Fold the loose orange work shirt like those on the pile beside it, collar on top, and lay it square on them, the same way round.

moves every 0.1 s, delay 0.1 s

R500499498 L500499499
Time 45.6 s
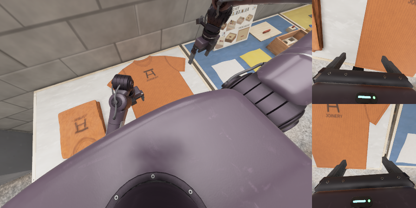C567 R559612365500600500586500551110e599515307 L466641307500600500586500552110e449618224 E469567

B500501497
B501504490
B502508481
B503512472
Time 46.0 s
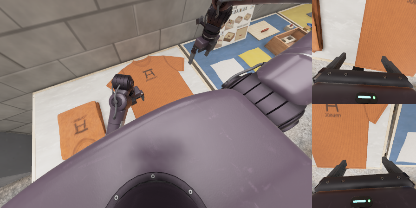C567 R559612365500600500586500551110e598515308 L466641307500600500586500552110e449618223 E469567

L498500497 B504516463
B505520454
B505522446
B506525440
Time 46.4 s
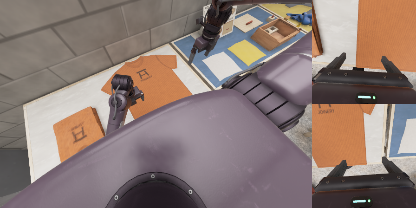C567 R559612365500600500586500551110e598515310 L466641307500600500586500552110e450618223 E469567

B507527435
B508529429
B509531426
B509532423
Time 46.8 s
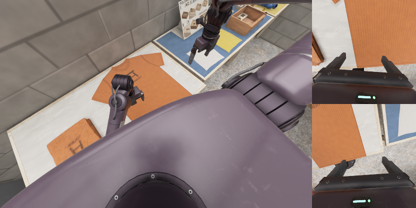C567 R559612365500600500586500551110e598515311 L466641307500600500586500552110e450618223 E469567

B509532422
B509533421
B509533422
B509531424
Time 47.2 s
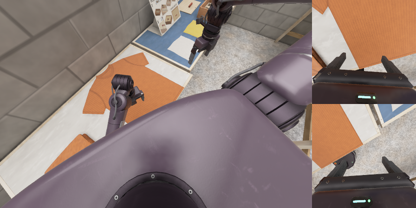C567 R559612365500600500586500551110e598515311 L466641307500600500586500552110e450618223 E469567

B509529428
B508528433
B507526437
B506523443
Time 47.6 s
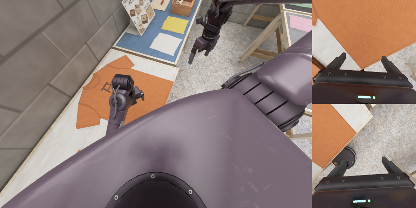C567 R560612365500600500586500551110e598515310 L466641307500600500586500552110e450618223 E469567

B505520451
B504518459
B503514467
B502510476
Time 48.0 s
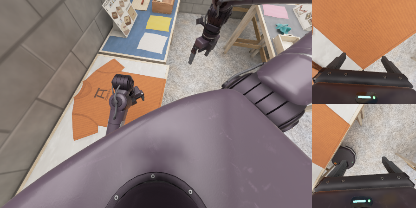C567 R560612365500600500586500551110e599515309 L466641307500600500586500552110e449618224 E469567

B501506486
hold
hold
B500500500
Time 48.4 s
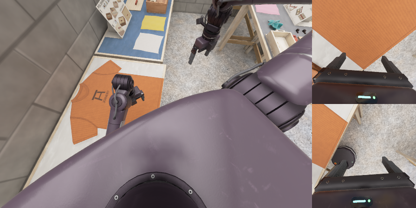C567 R560612365500600500586500551110e599515307 L466641307500600500586500552110e449618224 E469567

E510495
E536483
E568467
E594455
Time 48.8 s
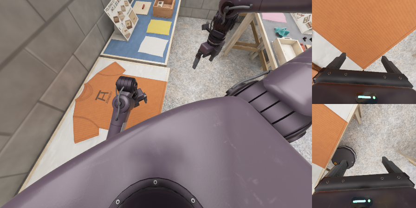C564 R576613355500600500592500540110e608516293 L476642309500600500592500540110e448619229 E476564

E601451
E586458
E555474
hold
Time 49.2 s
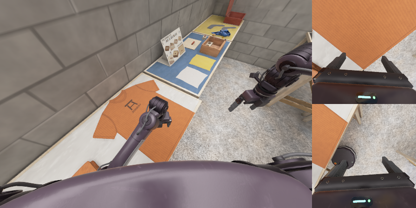C553 R616616313500600500600500502110e622520244 L506646309500600500600500503110e450623245 E498553

hold
hold
hold
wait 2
L491500505500498500500
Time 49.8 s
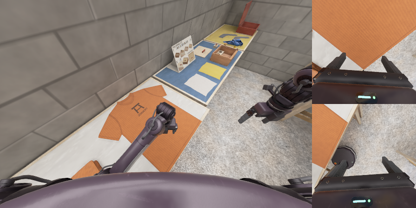C552 R619617309500600500600500499110e623520239 L509646308500600500600500499110e451623246 E500552

L482501511501496500495
L477502515501495500500
L475502517501494500492
L472502519501493501500
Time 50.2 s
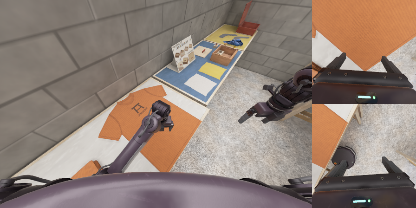C552 R619617309500600500600500499110e623520239 L500647315500600501600500507103e448623247 E500552

L470502520501493501495
L468502522502492501500
L467502523502491501496
L465502524502491500500
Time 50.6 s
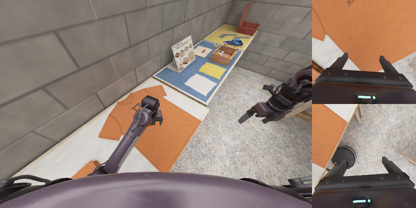C552 R619617309500600500600500499110e623520239 L487648325498600502598501519094e445623249 E500552

L463503525502491500496
L462503526502491501500
L462502527502491501496
L461503527502491501500
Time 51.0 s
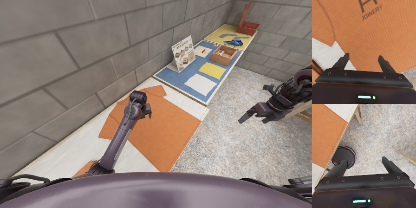C552 R619617309500600500600500499110e623520239 L472649336497600504595501531086e442622254 E500552

L460503527502490501495
L460503527502490501500
L460503528502490501496
L461503527502490501500
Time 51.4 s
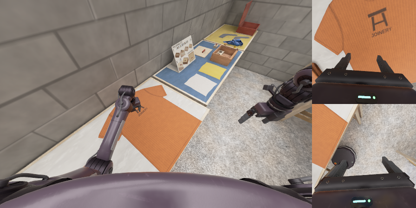C552 R620617309500600500600500499110e623520239 L455651349495600506589502545077e440619261 E500552

L461502526502491501496
L462502526502491501500
L463503525502491501496
L464503524502491500500
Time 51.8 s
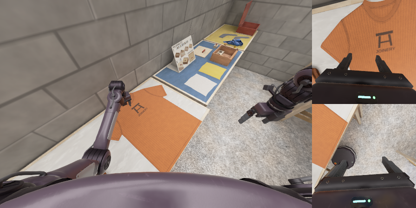C552 R620617309500600500600500499110e623520239 L439653361493600507582502558069e437615269 E500552

L466502524502491500497
L468501522502492501500
L470501520502493501497
L472502518501493501500
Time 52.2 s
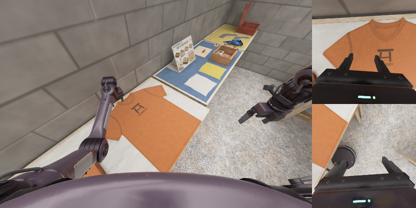C552 R620617308500600500600500499110e623520238 L423654373491599508573500569063e434609278 E500552

L474502517501494501500
L477501515502495500500
L481500512502495500500
L488499506
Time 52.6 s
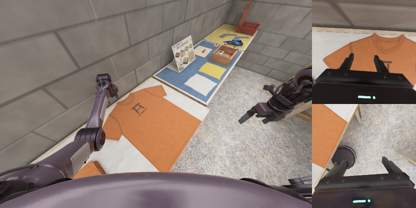C552 R620617308500600500600500499110e623520238 L414655380490599509567500574063e431602285 E500552

L496499501500499500497
L499499498500500500500
hold
L499500498
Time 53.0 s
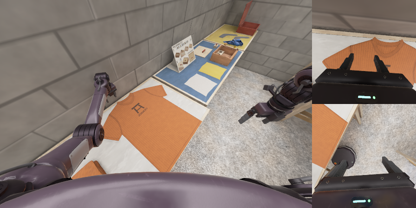C552 R620617308500600500600500499110e623520238 L412655381490599509566500575060e431602286 E500552

L499500499
hold
hold
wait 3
L499499497
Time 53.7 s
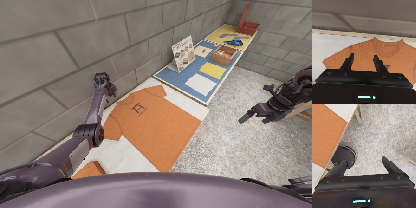C552 R620617308500600500600500499110e623520238 L412655381490599509566500575060e431601286 E500552

hold
L498499498
hold
hold
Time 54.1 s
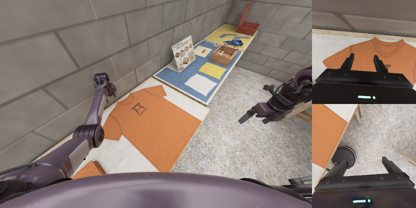C552 R620617308500600500600500499110e623520238 L412655380490599509566500575060e431602286 E500552

hold
R499500499501499500500
R497504501502497500500
R495508503503495500500
R494513506504492501500e505513503
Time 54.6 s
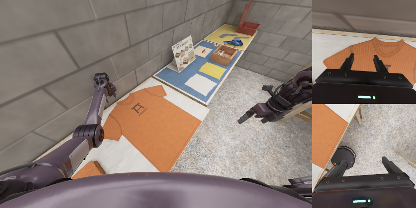C552 R619619310500600502600500503110e624522238 L412655380490599509566500575060e431602286 E500552

R492517509506489501500e507519501
R489521511508486500500e507521500
R485524513510485500500e507526500
R481526516511484499500e507530501
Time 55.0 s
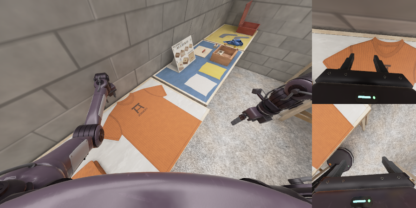C552 R614629316497599513597500523110e627531238 L412655380490599509566500575060e431602286 E500552

R478526518513483498500e506532500
R475526520515483498500e505536498 L499500499
R472525521516483497500e505543495
R470523520517484496500e502547493
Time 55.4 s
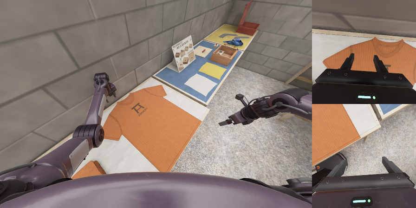C552 R602642327494593536586487549110e629546236 L412655381490599509566500575060e431602286 E500552

R468519520517486494500e499549492
R468516518517489492500e495551491
R467511518517492492500e491551491
R469509513514495491500e487553489
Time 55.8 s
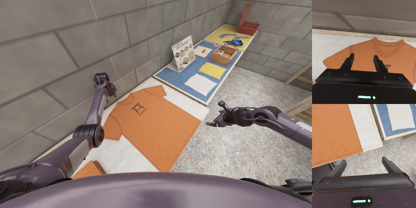C552 R588649335498583556575464556110e627567233 L412655381490599509566500575060e431602286 E500552

R471507509512497489500e482554489
R473505504509500489500e478551489
R477504498505503489500e474548489
R478504492501504490500e470546489
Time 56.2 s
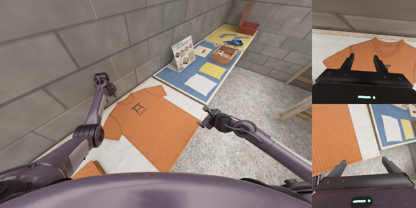C552 R579652337510576564568448551110e619588227 L412655381490599509566500575060e431602286 E500552

R480505486496505491500e468543489
R480506480492505492500e465540489
R479506475489504494500e464535490
R478506471487504497500e463531490
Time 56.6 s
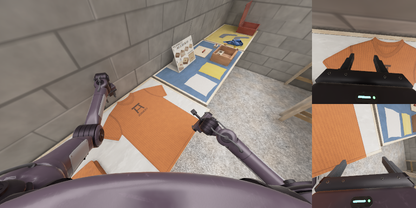C552 R568655328523582552566447554110e604605222 L412655381490599509566500575060e431602286 E500552

R477506468485503499500
R474506466483501502500
R473504466482500504500e462521493
R472502467483499505500e467516496
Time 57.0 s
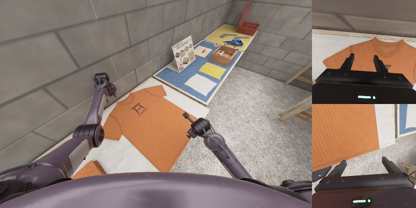C552 R557657313520594529569466564110e588615217 L412655381490599509566500575060e431602286 E500552

R472500469484497506500e469512497
R473499471485496507500e471510497
R475497474487497508500e474508498
R478496478490497507500e477507499
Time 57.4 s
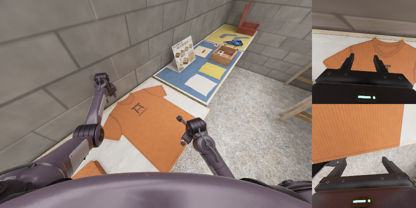C552 R546657303509599511568486572110e576620215 L412655381490599509566500575060e432602286 E500552

R481496482492497507500e481505499
R486496486493498506500
R491497490495499504500
R496499494
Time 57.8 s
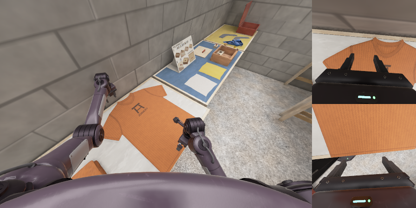C552 R539655297500600500566500575110e569621214 L412655381490599509566500575060e432602286 E500552

hold
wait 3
R500499499
hold
R501499499500499500500
